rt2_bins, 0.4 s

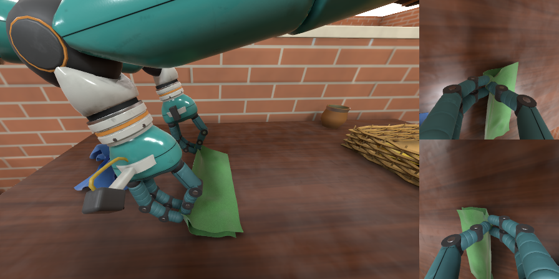R 349 46 48, -1 -32 -95, 3 95 -32, 0, tips 0 -6 143, 12 6 145, -12 6 146. L 544 39 50, 0 -33 -94, -2 -94 33, 0, tips 0 6 143, 12 -7 145, -12 -7 145. Base. Head 0 29. Camera 199 0 260, 88 0 -48, 0 -100 0

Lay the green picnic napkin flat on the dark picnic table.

0 128 147 112 112 127 128 255 128 128 128 128 128 128 128 128 128 129 147 112 112 128 128 255 128 128 128 128 128 128 128 128 128 128 128 128 128 128
